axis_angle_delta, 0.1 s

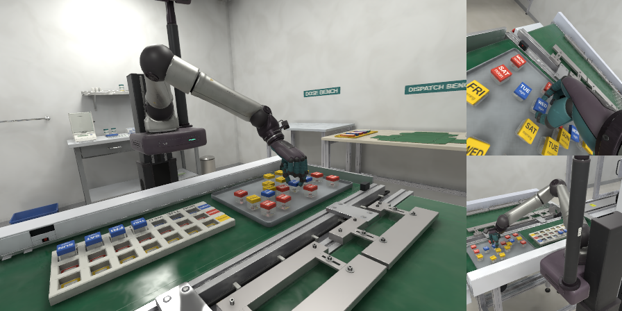R 596 218 39, 0 0 -100, 99 13 0, 16, tips 15 25 124, 15 68 126, 7 44 74, -10 40 66, -21 39 59. Base. Camera 1067 -345 286, -80 56 -21, 59 81 -8

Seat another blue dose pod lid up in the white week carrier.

position: 0.0 0.0 0.0; rotation: 0.00 0.37 -0.93 0.1; gripper: 0.0; thumb: 0.1 1.0 -0.2; index: 0.2 -1.0 -0.3; middle: 0.0 0.0 -0.3; ring: 0.0 0.0 -0.3; little: 0.0 0.0 -0.3
base: 0.0 0.0 0.0
